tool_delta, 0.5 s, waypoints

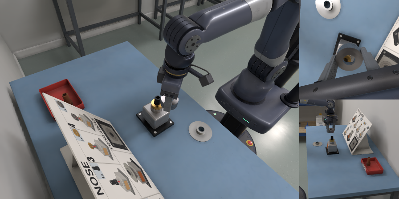R 88 441 370, 1 100 -1, -30 -1 -95, 53. Camera 612, 4 76 64, 100 -6 0

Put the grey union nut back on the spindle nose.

R457473519500499485489
